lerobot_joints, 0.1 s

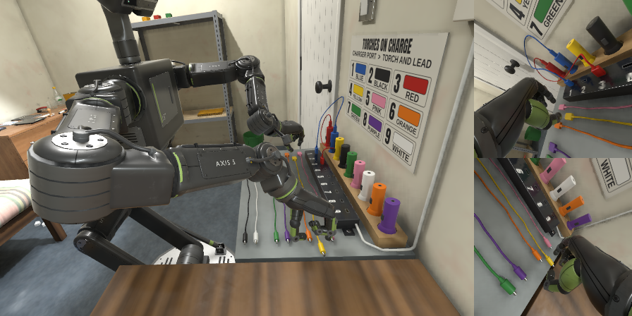R joints 85 68 -106 111 45 -53 44, 490 -336 829, 1 -26 -97, 97 23 -5, 23, tips 17 26 106, 15 83 119, 6 44 74, -10 40 66, -21 39 59. L joints 91 8 -116 96 46 -106 120, 516 97 862, 17 39 -91, -81 -47 -35, 12, tips 15 -28 125, 15 -66 125, 6 -44 74, -10 -40 66, -21 -39 60. Torso joints 382. Base. Camera 396 -733 1241, -11 89 -44, 99 7 -11
{"right_j1.pos": 85.0, "right_j2.pos": 67.6, "right_j3.pos": -105.8, "right_j4.pos": 110.7, "right_j5.pos": 44.5, "right_j6.pos": -52.5, "right_j7.pos": 43.7, "right_grip.pos": 23, "right_thumb_x.pos": 16.9, "right_thumb_y.pos": 25.8, "right_thumb_z.pos": 106.4, "right_index_x.pos": 15.1, "right_index_y.pos": 82.9, "right_index_z.pos": 119.5, "right_middle_x.pos": 5.7, "right_middle_y.pos": 43.8, "right_middle_z.pos": 74.2, "right_ring_x.pos": -9.8, "right_ring_y.pos": 39.5, "right_ring_z.pos": 66.1, "right_little_x.pos": -21.2, "right_little_y.pos": 39.3, "right_little_z.pos": 59.4, "left_j1.pos": 90.9, "left_j2.pos": 8.3, "left_j3.pos": -116.3, "left_j4.pos": 95.5, "left_j5.pos": 46.0, "left_j6.pos": -106.4, "left_j7.pos": 119.6, "left_grip.pos": 12, "left_thumb_x.pos": 14.7, "left_thumb_y.pos": -28.4, "left_thumb_z.pos": 124.6, "left_index_x.pos": 15.4, "left_index_y.pos": -66.5, "left_index_z.pos": 125.3, "left_middle_x.pos": 6.3, "left_middle_y.pos": -43.7, "left_middle_z.pos": 74.0, "left_ring_x.pos": -9.7, "left_ring_y.pos": -40.3, "left_ring_z.pos": 66.1, "left_little_x.pos": -20.9, "left_little_y.pos": -38.9, "left_little_z.pos": 59.8, "t1.pos": 382.4, "forward.pos": 0.0, "left.pos": 0.0, "turn_left.pos": 0.0}

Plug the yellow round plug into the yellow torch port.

{"right_j1.pos": 84.1, "right_j2.pos": 66.6, "right_j3.pos": -105.3, "right_j4.pos": 109.9, "right_j5.pos": 42.8, "right_j6.pos": -53.5, "right_j7.pos": 47.1, "right_grip.pos": 17, "right_thumb_x.pos": 17.0, "right_thumb_y.pos": 28.6, "right_thumb_z.pos": 106.8, "right_index_x.pos": 16.2, "right_index_y.pos": 74.1, "right_index_z.pos": 107.3, "right_middle_x.pos": 5.5, "right_middle_y.pos": 43.8, "right_middle_z.pos": 74.4, "right_ring_x.pos": -9.9, "right_ring_y.pos": 39.7, "right_ring_z.pos": 66.4, "right_little_x.pos": -21.1, "right_little_y.pos": 39.4, "right_little_z.pos": 59.9, "left_j1.pos": 91.5, "left_j2.pos": 7.0, "left_j3.pos": -118.0, "left_j4.pos": 94.3, "left_j5.pos": 46.7, "left_j6.pos": -104.5, "left_j7.pos": 111.7, "left_grip.pos": 12, "left_thumb_x.pos": 14.9, "left_thumb_y.pos": -27.9, "left_thumb_z.pos": 123.9, "left_index_x.pos": 15.4, "left_index_y.pos": -66.2, "left_index_z.pos": 125.3, "left_middle_x.pos": 6.2, "left_middle_y.pos": -43.9, "left_middle_z.pos": 73.4, "left_ring_x.pos": -9.7, "left_ring_y.pos": -40.6, "left_ring_z.pos": 65.2, "left_little_x.pos": -20.7, "left_little_y.pos": -38.8, "left_little_z.pos": 59.8, "t1.pos": 382.4, "forward.pos": 0.0, "left.pos": -0.1, "turn_left.pos": 0.0}
